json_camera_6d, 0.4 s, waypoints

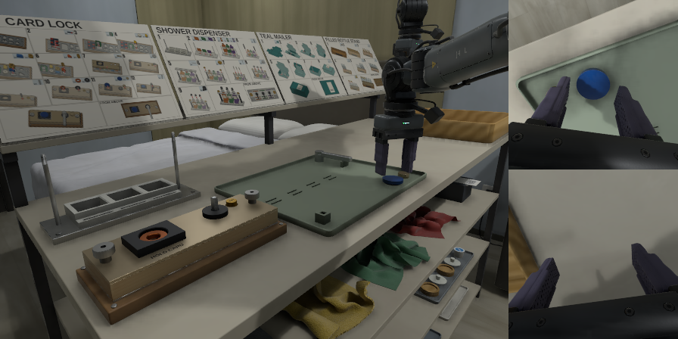R 495 -293 1074, 3 96 29, -73 22 -65, 94. L 324 -4 763, 3 96 29, -97 9 -21, 58. Base. Camera 271, -3 -96 -29
{"right": {"position": [0.495, -0.293, 1.074], "rotation": [0.686, 0.190, -0.702, -0.726, 0.223, -0.650], "gripper": 0.094}, "left": {"position": [0.324, -0.004, 0.763], "rotation": [0.230, 0.277, -0.933, -0.973, 0.093, -0.212], "gripper": 0.058}, "base": [0.000, 0.000, 0.000]}

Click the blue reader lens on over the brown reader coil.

{"right": {"position": [0.495, -0.293, 1.074], "rotation": [0.686, 0.190, -0.702, -0.727, 0.223, -0.650], "gripper": 0.094}, "left": {"position": [0.324, 0.016, 0.767], "rotation": [0.230, 0.275, -0.933, -0.972, 0.105, -0.209], "gripper": 0.058}, "base": [0.000, 0.000, 0.000]}
